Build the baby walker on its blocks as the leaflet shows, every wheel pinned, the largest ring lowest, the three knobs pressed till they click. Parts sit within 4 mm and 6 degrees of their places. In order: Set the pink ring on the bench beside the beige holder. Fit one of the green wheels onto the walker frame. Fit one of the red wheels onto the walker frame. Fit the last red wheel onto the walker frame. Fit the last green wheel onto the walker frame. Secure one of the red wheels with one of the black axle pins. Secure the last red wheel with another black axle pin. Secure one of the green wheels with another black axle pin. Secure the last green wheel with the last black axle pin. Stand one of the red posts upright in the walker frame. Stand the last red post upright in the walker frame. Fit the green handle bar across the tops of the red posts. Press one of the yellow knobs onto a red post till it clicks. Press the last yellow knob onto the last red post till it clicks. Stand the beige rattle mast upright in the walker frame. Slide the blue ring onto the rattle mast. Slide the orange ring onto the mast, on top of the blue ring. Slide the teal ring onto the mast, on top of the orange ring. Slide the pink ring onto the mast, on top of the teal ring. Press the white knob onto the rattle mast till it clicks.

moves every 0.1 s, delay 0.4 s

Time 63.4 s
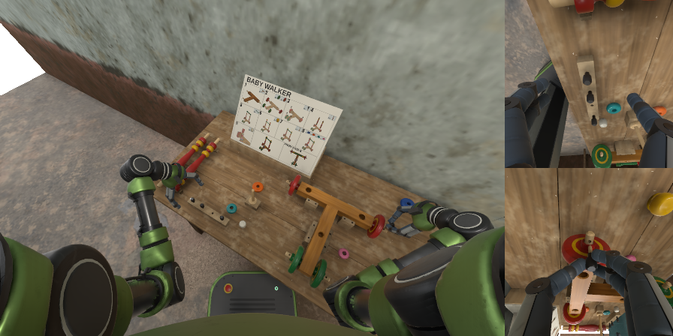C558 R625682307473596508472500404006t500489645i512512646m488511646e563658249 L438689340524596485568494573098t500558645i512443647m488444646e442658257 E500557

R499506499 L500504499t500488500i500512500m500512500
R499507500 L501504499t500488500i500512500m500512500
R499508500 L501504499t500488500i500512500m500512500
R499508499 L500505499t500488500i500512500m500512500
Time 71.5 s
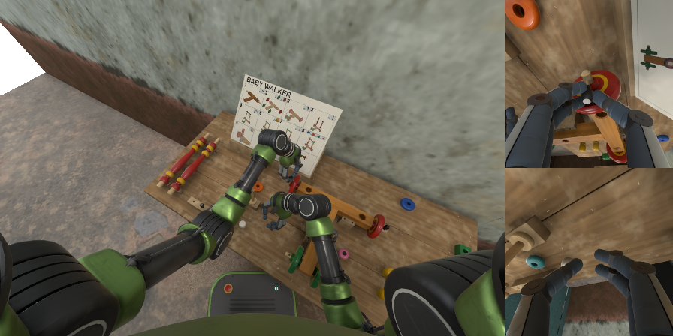C558 R517693314467593486560509420016t500483646i512516647m488515647e561656223 L542687358516596477583500556007t500512645i512489647m488489646e473644288 E500557

hold
hold
L499499499t500496499i500504499m500504499
Lt500499500i500501500m500501500
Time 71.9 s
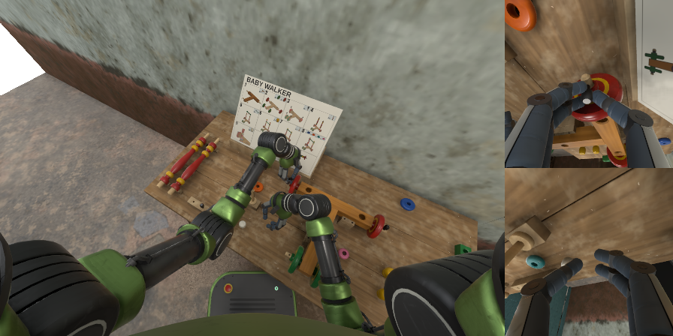C558 R517693314467593486560509420016t500483646i512516647m488515647e561656223 L542689358516596477583500556007t500512645i512489647m488489646e473645288 E500557

L499498500t500501500i500499500m500499500
Lt500502500i500498500m500498500
L498493501501500500500t500503500i500497500m500497500
L497487502502500499500
L492485503505499497500i500498500
L487488504508499496500m500499500
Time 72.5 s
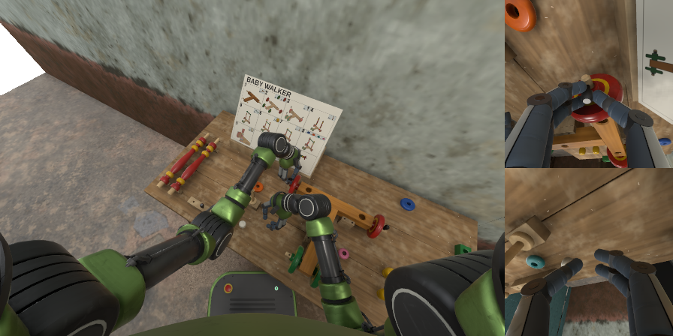C558 R517693314467593486560509420016t500483646i512516647m488515647e561656223 L542689358516596477583500556009t500514645i512488647m488488647e473644288 E500557

L480494505512498494500m500499500
L474498506515497493500t500501500
L469503506517496492500
L467505506518496491500
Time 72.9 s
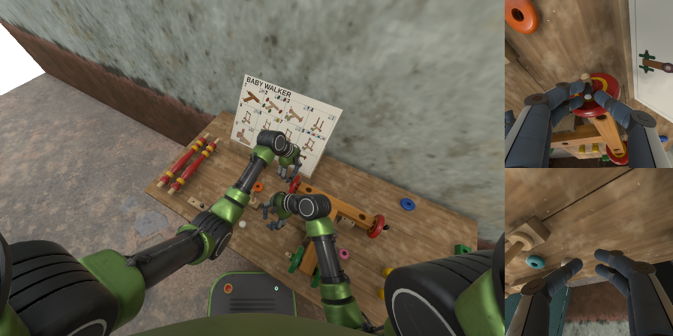C558 R517693314467593486560509420016t500483646i512516647m488515647e561656223 L540685359518596481583496556014t500516645i512485647m488485647e471646286 E500557

L466508506518496491500
L466510507518496491500
L466511507519496491500
L465511506519495491500
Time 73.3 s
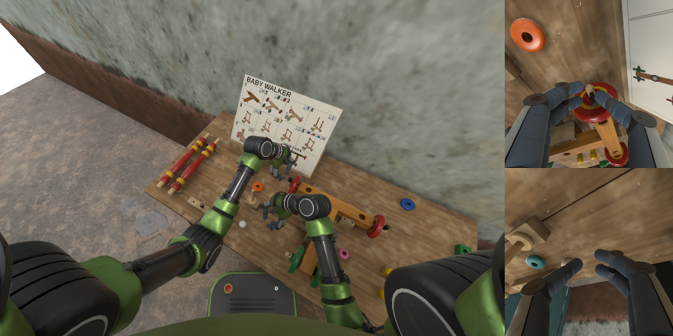C558 R517693314467593486560509420016t500483646i512516647m488515647e561656223 L531685362527596499579479557015t500517645i512485647m488485647e462653275 E500557

L465512506519495491500
L465511507518495491500
L468510507517495492500
L471508507515495493500
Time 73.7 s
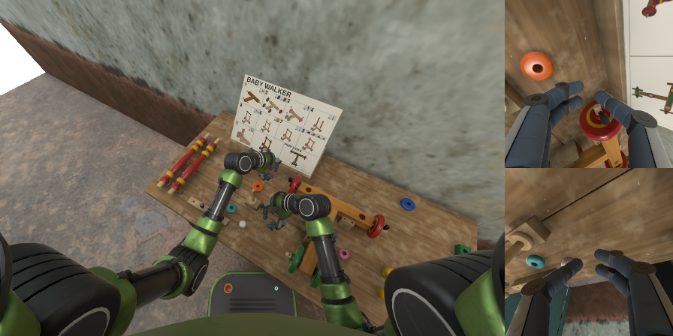C558 R517693314467593486560509420016t500483646i512516647m488515647e561656223 L520689365537590522573457553016t500517645i512485647m488485647e453657262 E500557

L477506505512496495500
L482504504509497496500
L490502502506498498500
hold
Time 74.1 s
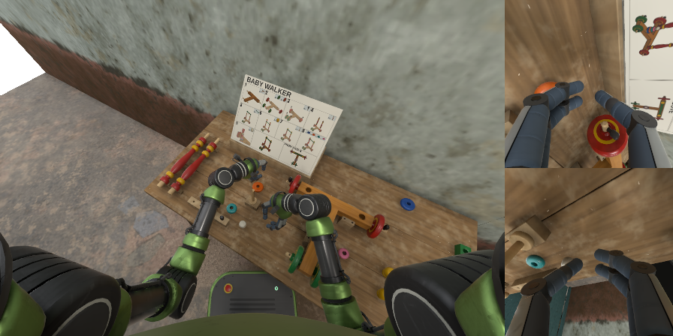C558 R517693314467593486560509420016t500483646i512516647m488515647e561656224 L508692368544579543564439546016t500517645i512485647m488485647e448659252 E500557

L499500499
hold
hold
hold
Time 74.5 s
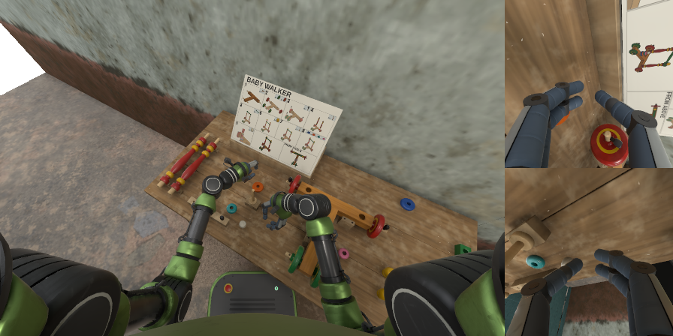C558 R517693314467593486560509420016t500483646i512516647m488515647e561656224 L502694370546572553560431542016t500517645i512485647m488485647e447659249 E500557

hold
L501499499
hold
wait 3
B498507496
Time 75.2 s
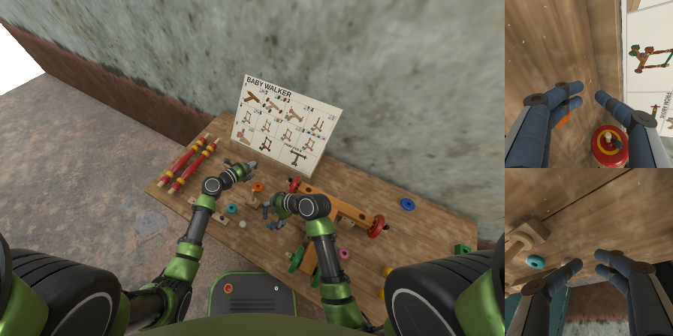C558 R517693314467593486560509420016t500483646i512516647m488515647e561656224 L502694370546572553560431541016t500517645i512485647m488485647e447659249 E500557

B494518488
B490531478
B487542471
B485551466
B484557461
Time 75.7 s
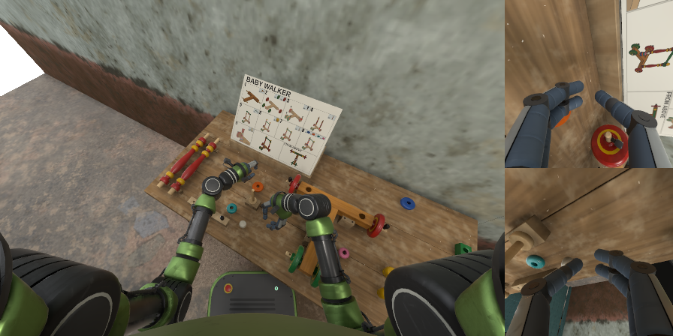C558 R516693313466593486559509420016t500483646i512516647m488515647e559656223 L501694370545572553560432542016t500517645i512485647m488485647e445659248 E500557

B483560459
B483559459
B484556461
B485550464
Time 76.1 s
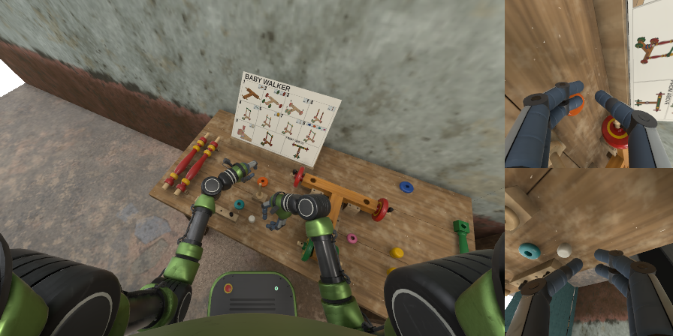C557 R517692314467593486560509420016t500483646i512516647m488515647e561656224 L502693370546571553560431541016t500517645i512485647m488485647e447659249 E500557

B487542470
B490532478
B494520486
hold
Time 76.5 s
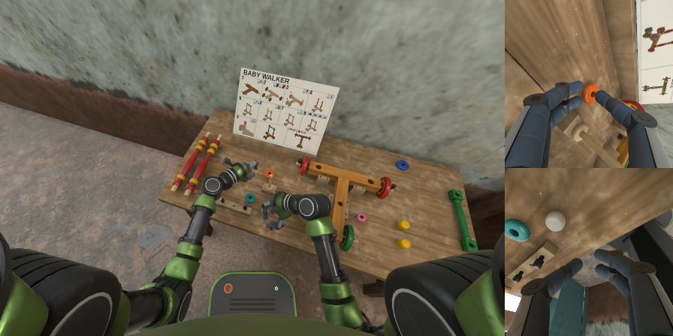C557 R518692314467593486560509420016t500483646i512516647m488515647e562656224 L503693370546571553560431541016t500517645i512485647m488485647e448659250 E500557

hold
hold
hold
hold
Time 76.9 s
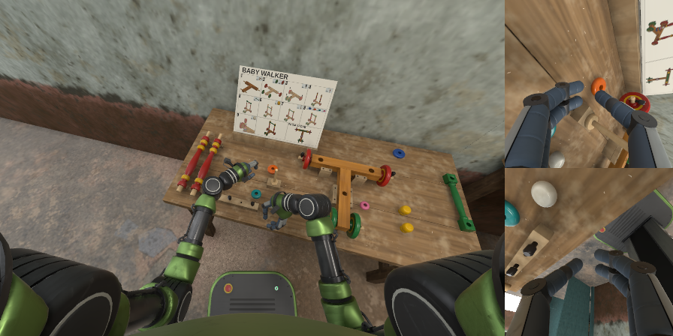C557 R518692314467594486560509420016t500483646i512516647m488515647e563656224 L503693370546571553559431541016t500517645i512485647m488485647e449659250 E500557

hold
hold
hold
hold
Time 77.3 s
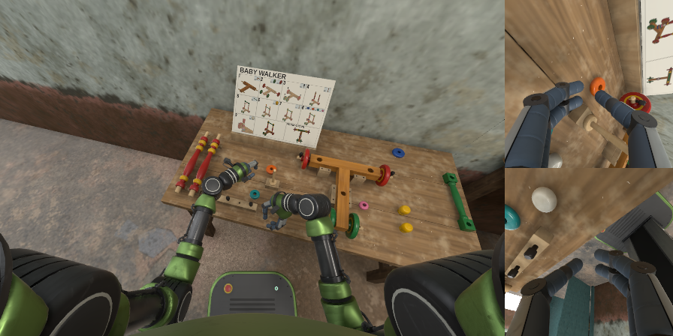C558 R517693314467593486560509420016t500483646i512516647m488515647e560656223 L502694370546572553560431541016t500517645i512485647m488485647e447659249 E500557

R491499506500498500500t500497500i500503500m500504500 L492498499500499498500
R480498513500495500500 L482496499500498496500
R467495523501491500500i500503500 L469494499500496493500
R459492531501488500500 L460492500500495490500
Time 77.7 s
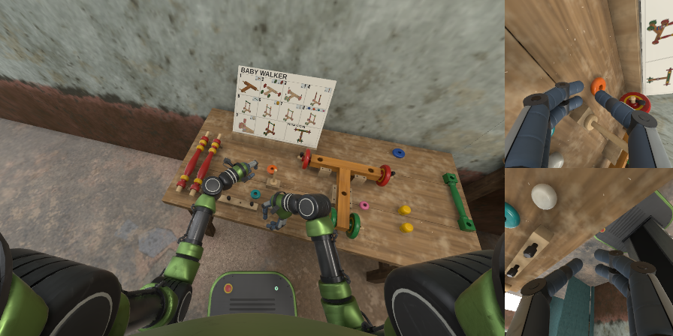C558 R517693314467593486560509420016t500483646i512516647m488515647e561656224 L502694370546572553560431541016t500517645i512485647m488485647e447659249 E500557

R452489537501486499500 L452491499500494488500
R448489538501485499500 L447491499499493487500
R446490537501485499500 L445490499499492487500
R446493535501485499500 L445490499499492487500
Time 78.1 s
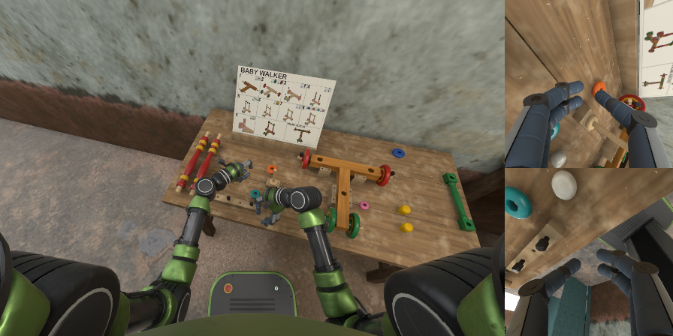C558 R507691321468593484567510426022t500480646i512519647m488519647e560658236 L493692370549568555553427544016t500517645i512485647m488485647e447659247 E500557

R453497530501486499500 L450491498500493488500
R462502523501489499500 L456492498500494490500
R475507514500492499500 L466493499500496492500
R485509508500495500500 L476495499500497494500
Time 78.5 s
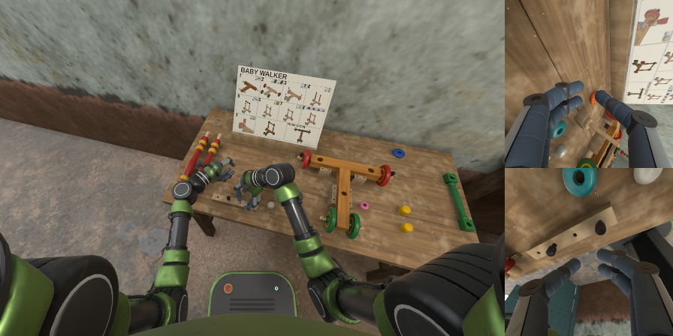C558 R489688334474594479580508440022t500480646i512519647m488519647e551658259 L474688370554560558536420549016t500517645i512485647m488485647e447659243 E500557

R493507502500497500500 L487497499
L495498499
hold
R501499500501500500500
